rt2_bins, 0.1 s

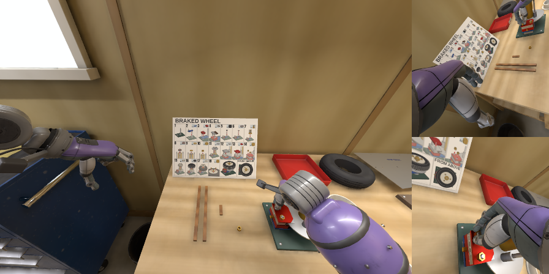R 441 -246 914, -3 2 -100, 83 -55 -3, 5, tips 15 37 124, 25 57 126, 6 57 125, -10 40 61. L 422 270 1068, 0 0 -100, -70 71 0, 75, tips 15 -2 125, 24 -92 126, 7 -92 126, -10 -40 66. Base. Head 1 33. Camera 160 2 1373, 84 2 -54, 2 -100 0

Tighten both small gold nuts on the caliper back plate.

0 128 128 128 128 128 126 255 128 128 128 128 128 128 128 128 128 128 128 127 128 128 128 128 128 128 58 128 128 128 128 128 128 128 128 128 128 128 128 128 128 128 128 128
